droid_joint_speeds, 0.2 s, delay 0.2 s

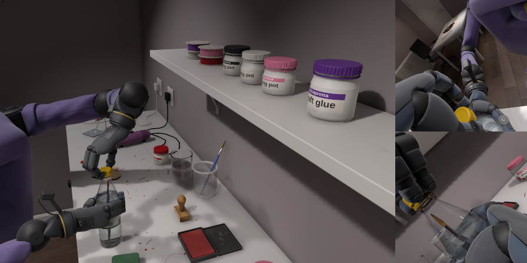R joints 63 9 -63 95 -156 22 -67, 548 161 123, -12 99 -4, 99 12 1, 30, tips 17 19 104, 26 65 106, 7 65 106. L joints 114 34 -78 77 127 -87 -54, 550 141 214, 1 -3 -100, 22 97 -2, 23, tips 27 -20 105, 26 -59 106, 7 -59 106. Torso joints 219. Camera 1053 -447 622, -36 85 -38, 92 40 1

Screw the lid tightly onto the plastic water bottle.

[0.00, 0.00, 0.00, 0.00, 0.00, 0.00, 0.00, 0.45, 0.000, -0.055, 0.003, 0.000, 0.050, 0.000, 0.000, 0.050, 0.000, 0.12, -0.08, 0.08, -0.07, 0.04, -0.11, 0.12, 0.36, -0.026, 0.027, 0.000, 0.000, -0.022, 0.000, 0.000, -0.028, 0.000, 0.000]
